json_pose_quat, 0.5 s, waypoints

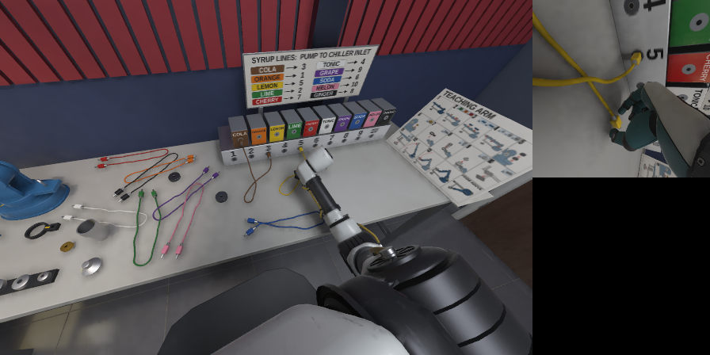R 491 -524 16, -7 -64 -76, 99 -11 0, 16, tips 15 25 124, 15 69 125, 6 43 74, -10 40 66, -21 39 60. Base. Head -25 48. Camera 78 -38 600, 58 -28 -76, -42 -91 1
{"arm": {"position": [0.491, -0.524, 0.016], "rotation": [0.230, 0.701, 0.626, -0.254], "gripper": 0.016, "thumb": [0.015, 0.025, 0.124], "index": [0.015, 0.069, 0.125], "middle": [0.006, 0.043, 0.074], "ring": [-0.010, 0.040, 0.066], "little": [-0.021, 0.039, 0.060]}, "base": [0.000, 0.000, 0.000], "head": [-0.436, 0.838]}

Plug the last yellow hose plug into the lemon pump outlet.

{"arm": {"position": [0.490, -0.523, 0.014], "index": [0.014, 0.069, 0.125]}}
